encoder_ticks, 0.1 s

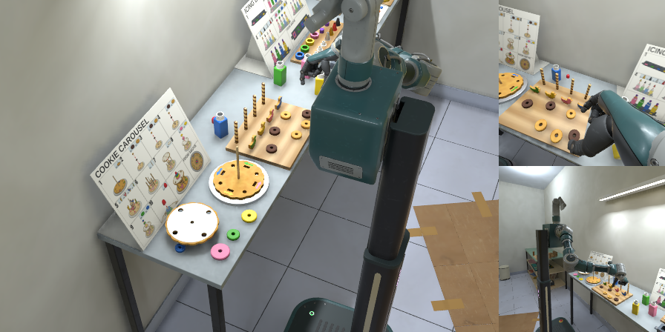R joints 146 132 -138 79 98 -67 -35, 308 -537 162, 2 43 -90, 100 -5 -1, 39, tips 15 9 125, 15 83 125, 6 44 75, -10 40 66, -22 39 59. Torso joints 869. Base. Camera -202 1114 1530, 29 -63 -72, -92 -40 -2
3714,3554,479,2952,3157,1286,1650,39,15,9,125,15,83,125,6,44,75,-10,40,66,-22,39,59,869,0,0,2048

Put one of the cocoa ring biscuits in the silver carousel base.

3771,3573,412,2873,3154,1316,1578,37,15,11,125,15,82,125,6,43,75,-10,40,67,-22,39,59,869,0,0,2048
